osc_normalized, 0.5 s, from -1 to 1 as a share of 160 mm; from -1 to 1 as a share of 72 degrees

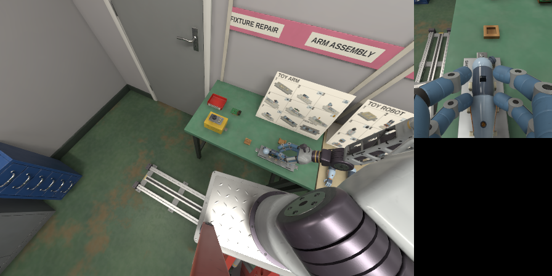R 479 -110 834, 14 75 -64, 98 -18 1, 24, tips 18 -20 147, 18 20 146, -18 20 147, -18 -21 147. Base. Camera 102 208 1573, 42 13 -90, 29 -96 0

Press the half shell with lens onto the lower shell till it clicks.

[-0.007, -0.004, -0.025, 0.011, 0.003, 0.000, 0.63, 0.000, 0.000, 0.000, 0.000, 0.000, 0.000, 0.000, -0.007, -0.004, 0.000, 0.011, 0.001, 0.000, 0.000, 0.000]
